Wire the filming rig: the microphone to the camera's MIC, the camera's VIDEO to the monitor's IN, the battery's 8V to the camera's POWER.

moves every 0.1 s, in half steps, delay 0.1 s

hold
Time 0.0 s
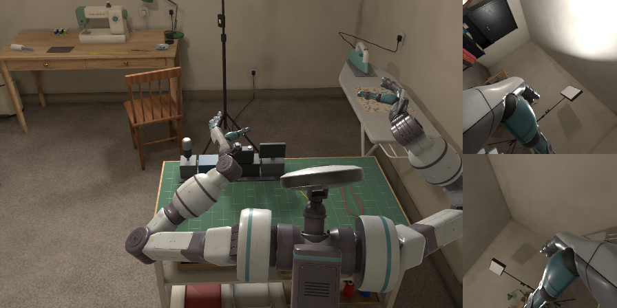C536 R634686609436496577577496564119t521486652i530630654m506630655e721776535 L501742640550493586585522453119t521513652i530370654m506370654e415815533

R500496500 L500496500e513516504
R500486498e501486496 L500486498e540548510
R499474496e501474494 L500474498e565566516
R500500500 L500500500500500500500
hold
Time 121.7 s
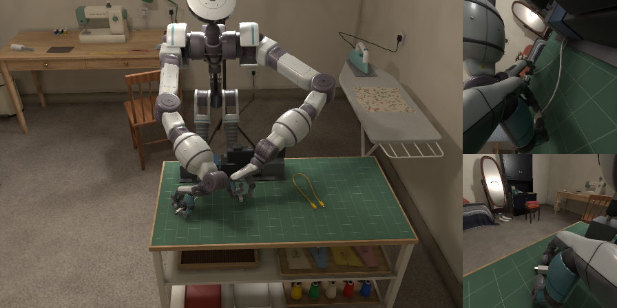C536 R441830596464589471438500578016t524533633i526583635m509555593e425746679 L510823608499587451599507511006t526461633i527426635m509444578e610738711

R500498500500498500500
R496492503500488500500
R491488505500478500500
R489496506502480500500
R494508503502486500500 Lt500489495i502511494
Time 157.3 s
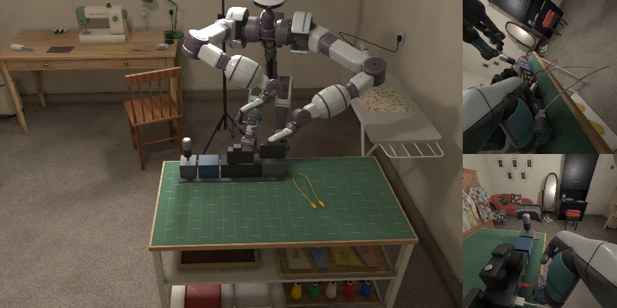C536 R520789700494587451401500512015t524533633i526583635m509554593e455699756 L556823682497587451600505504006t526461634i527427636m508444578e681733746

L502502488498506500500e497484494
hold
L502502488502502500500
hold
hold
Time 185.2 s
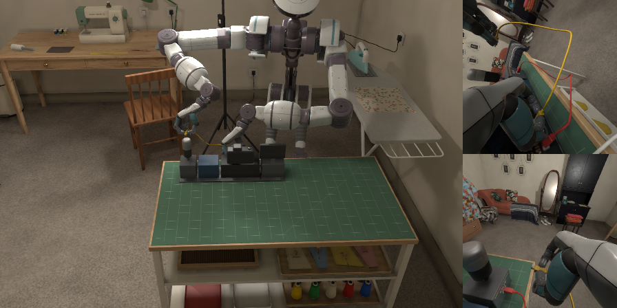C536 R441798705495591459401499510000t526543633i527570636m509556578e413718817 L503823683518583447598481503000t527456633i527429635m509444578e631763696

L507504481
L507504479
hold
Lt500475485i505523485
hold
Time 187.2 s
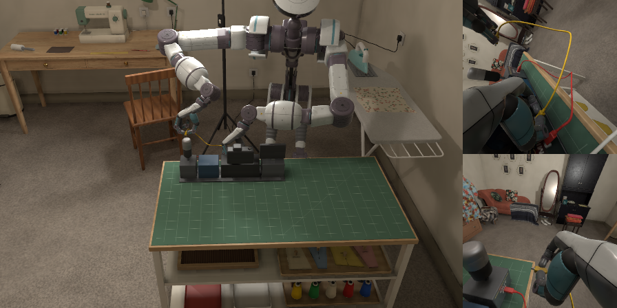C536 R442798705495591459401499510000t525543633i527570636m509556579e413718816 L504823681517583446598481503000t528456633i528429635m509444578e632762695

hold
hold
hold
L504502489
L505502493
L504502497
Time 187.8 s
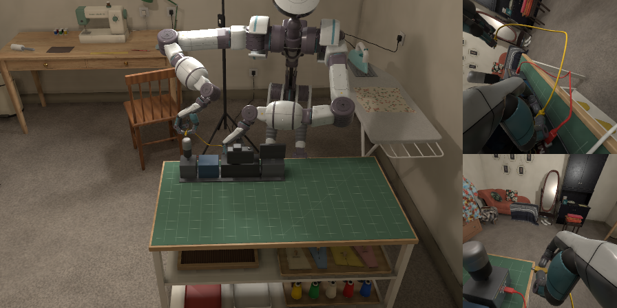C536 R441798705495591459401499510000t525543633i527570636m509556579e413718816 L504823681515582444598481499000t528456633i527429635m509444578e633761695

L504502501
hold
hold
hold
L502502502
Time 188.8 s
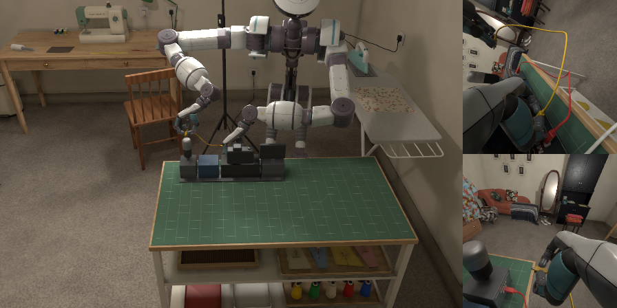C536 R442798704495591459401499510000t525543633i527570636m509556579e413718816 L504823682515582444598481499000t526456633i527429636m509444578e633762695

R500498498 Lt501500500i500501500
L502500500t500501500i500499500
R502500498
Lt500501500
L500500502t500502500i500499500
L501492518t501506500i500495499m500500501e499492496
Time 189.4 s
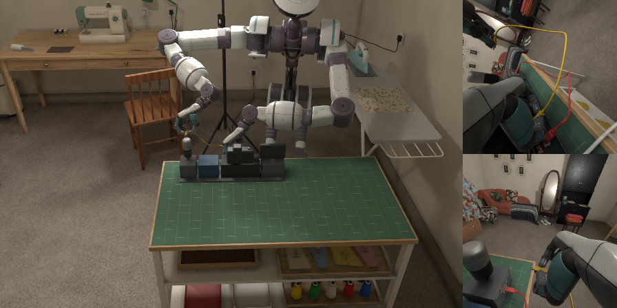C536 R442798704495591459401499510000t525543633i527570636m509556579e413718816 L504823682515582444598481499001t526457633i527427636m509444578e633762695

R500500502 L502482538500502500500t499507500i499492499m500501506
L508470553t499504500m500501507
R502502502 L521466561i500498500m500500507
R517520493500498500500 L545462558i500501500m499500507
R536542484 L568462548500502500500t499500500m499500507e556484494
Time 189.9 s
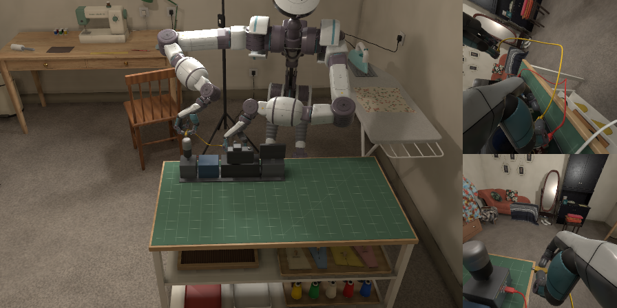C536 R442798704495591459401499510000t525543633i527570636m509556579e413718816 L506818691515582444598481498011t525463633i526419635m509445585e634761695

R549558478500496500500 L583462538m500501505e570480494
R551560476 L588462535m500500502e574480497
R549560476500498500500 L586462536m500500501e573480499
R547558479500498500500 L584462534500500498500
R546556481500496500500e515518437 L575466531
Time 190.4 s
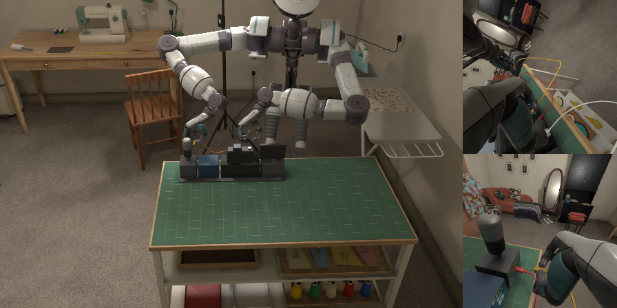C536 R453811699496591458400499508000t525543633i527570636m509556579e415722801 L526808702513581443598482497010t524463633i526420635m508446592e651757694

R542550484e514516445 L562474525
R534540485500498498500t502512494i503488493e515514453 L537484515
R528536488t501511494i502489493
R519526491500498500500t502511494 L500500500
R513518494
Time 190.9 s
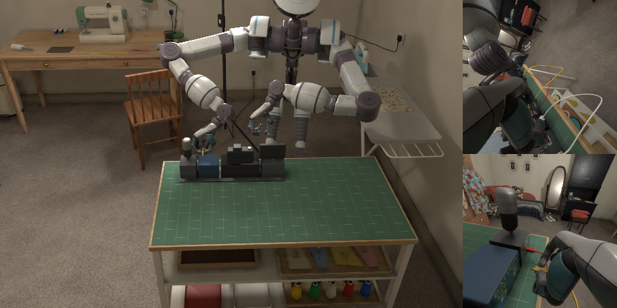C536 R462823696497591458400499506000t525544633i528570636m509556579e419727788 L538803708513581443598482497010t524463633i526420635m508446593e662754695

R508508497 L500500500500502500500
hold
R502500500 L502500500500500500500
hold
R500500498
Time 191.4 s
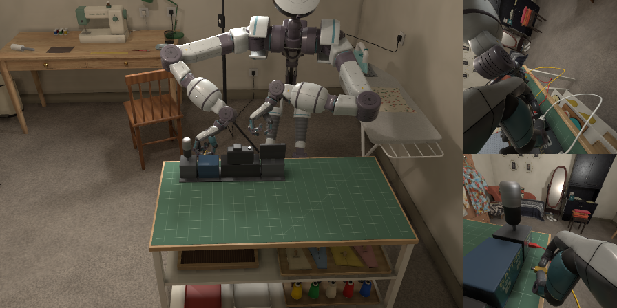C536 R465826694497591458400499505000t525543633i527570635m509556579e420728785 L538803708513581443598481496010t524463633i526420635m508446593e662754695

R500498488
R503498477502500500500
R504498471
R502498471502502500500
R500500476
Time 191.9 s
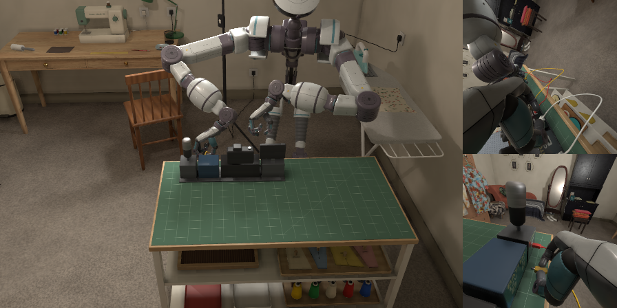C536 R465826691497591459400499505000t525543633i527570635m509556579e421728782 L538803708514581443598481497010t524463633i526420635m508446593e662754695

R501500478
R499500482
R500498486
Rt502512494i503488493
R501500494t502515493i503486492
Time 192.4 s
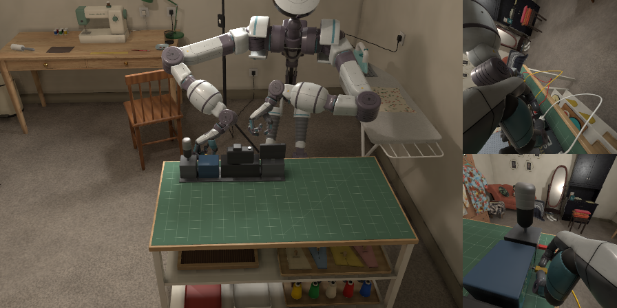C536 R465826686497591460400499506000t525543633i527570635m509556579e422729779 L538803708514581443598481497010t524463633i526420635m508446593e662754695

Rt502517491i503483490
Rt503519490i503481488
Rt504521488i503479486
Rt504524486i504477484
hold
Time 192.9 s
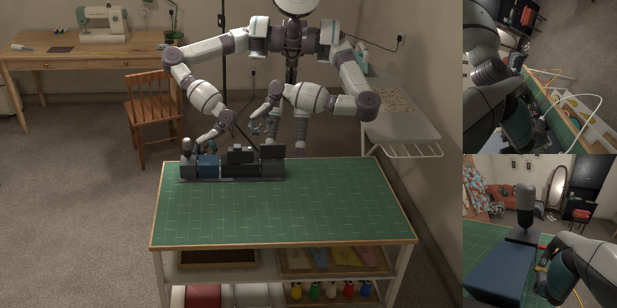C536 R465825685497591459400500506000t524544632i527571635m509556579e422729779 L538803708514581443598481497010t524463633i526420635m508446593e662754695

hold
hold
R501502494502500500500
R503500491504502501500
R503500491504502501500
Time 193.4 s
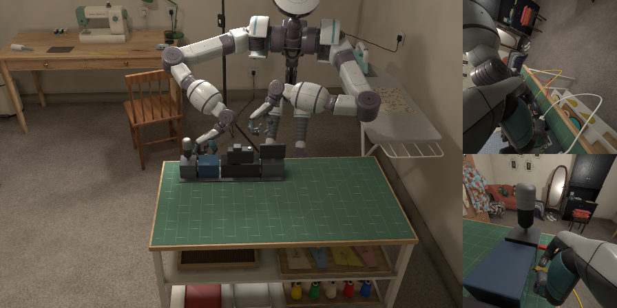C536 R465825685497591460400500506000t524544632i527571635m509556579e423729778 L538803708514581443598481497010t524463633i526420635m508446593e662754695

R503500491
R503500491502500500500
hold
hold
R501502494
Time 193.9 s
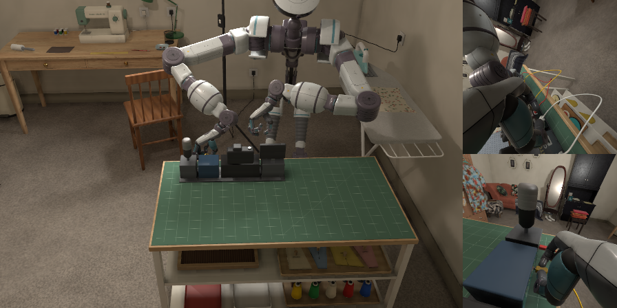C536 R465825685496592462400499508000t524545632i527571635m509556579e423729777 L538803708514581443598481497010t524463633i526420635m508446593e662754695

hold
R503502491500502500500
R502502490500504500500t505523487
R504502485500506500500
R504502485498506500500
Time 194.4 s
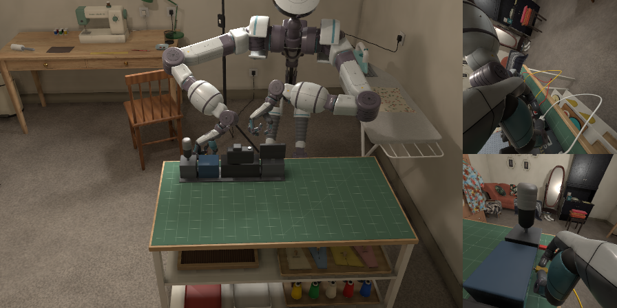C536 R465825685495592461400499510000t524545632i527571635m509556579e423729776 L538803708514581443598481497010t524463633i526420635m508446593e662754695

R504502483
R501502482500502500500
R502502484
R502502488
hold
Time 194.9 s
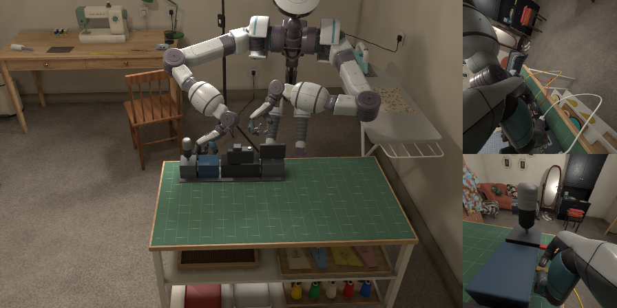C536 R465825684494592461401499513000t523545632i527571635m509556579e424730774 L538803708513581443598481497010t524463633i526420635m508446593e662754695

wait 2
R502502490
R503502493
R502502498
R502502500
hold
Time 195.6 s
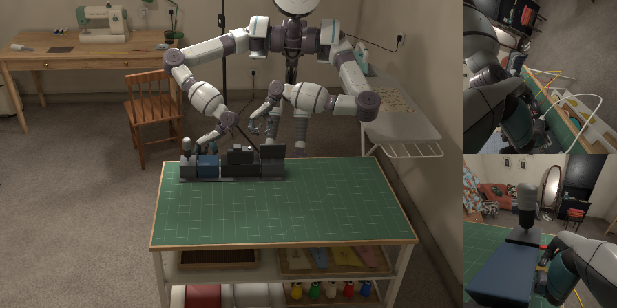C536 R465825684494592461401499513000t523544632i527571636m509556579e424730775 L538803708514581443598481497010t524463633i526420635m508446593e662754695

R504502499500500500500
hold
hold
R502502502
hold
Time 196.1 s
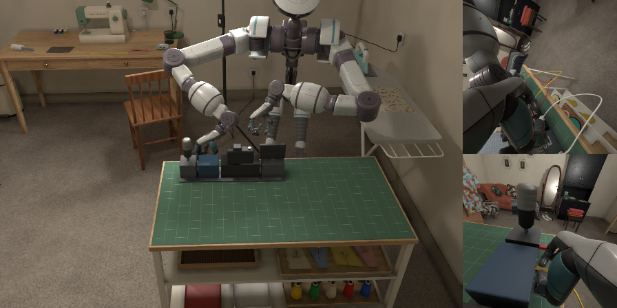C536 R465825684494592461401499513000t524544632i527571636m509556579e424730775 L538803708514581443598481497010t524463633i526420635m508446593e662754695

hold
hold
Rt502512494i503487493
R502502500t500501500i500499500 L500500498
Rt499499500i499500500
Ri498501500
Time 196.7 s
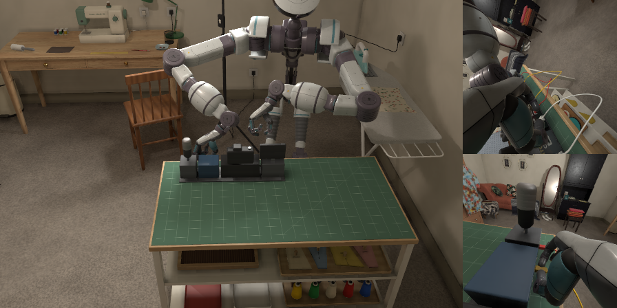C536 R465826684494592461401499513000t524544632i529571636m509556579e424730775 L538803707513581443598481497010t524463633i526420635m508446593e662754695

Rt500499500i500501500 L500500498
R500500502t500498500
R501492518t501494500i500505499m500500501e494490511 L501498504
R500482538i499508499m500499506e488488526 L500496510
R500470557m500498509e480484543 L500494512
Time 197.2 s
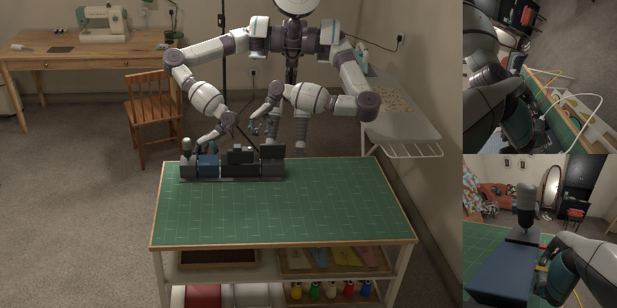C536 R465825684494592461401499513003t524542633i527574636m509556579e424729775 L538803707514581443598481497010t524463633i526420635m508446593e662754695

R498462567t500499501i499502500m500498509e476480554 L500494514
R498448569m500500507 L500492514
R498440569m500501505 L500492514
R499438563i500499500 L500492512
R498444557 L500494512
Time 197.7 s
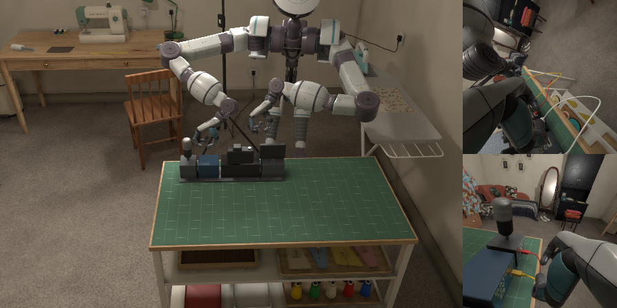C536 R465814701494592460401499513010t524537633i526580635m509554591e418724789 L538801711513581443598481496010t524463633i526420635m508446593e660754694

R501456544 L500496510
R499464535 L499496506
R499474522 L501498504
R498482516 L500498502
L500500502
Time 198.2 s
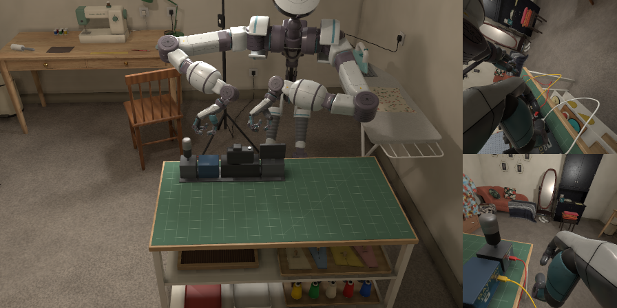C536 R465803712494592460401499513009t524537633i526579635m509554592e415721801 L538800713513581443598481497010t524463633i526420635m508446593e659754694

hold
hold
hold
hold
hold
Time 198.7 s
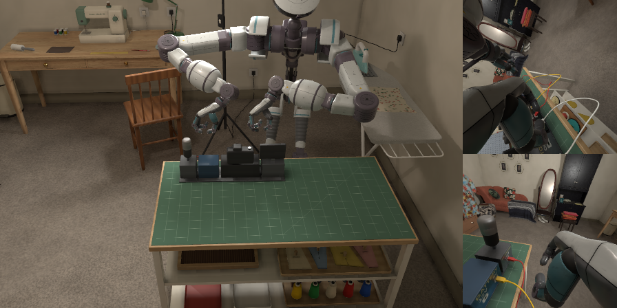C536 R465802713494592461401499513009t524537633i526579635m509554592e415721802 L538800713514581443598481497010t524463633i526420635m508446593e659754694

hold
hold
hold
hold
hold
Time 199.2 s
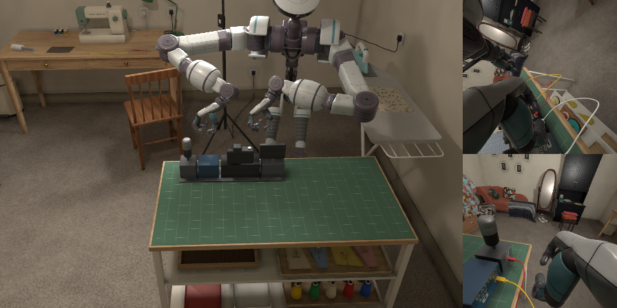C536 R465802713494592461401499513009t524537633i526579635m509554592e415721802 L538800713514581443598481497010t524463633i526420635m508446593e659754694

hold
hold
hold
hold
hold
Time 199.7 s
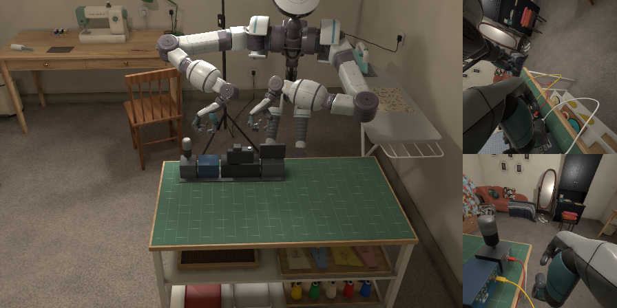C536 R465802713494592461401499513009t524537633i526579635m509554592e415721802 L538800713514581443598481497010t524463633i526420635m508446593e659754694

done
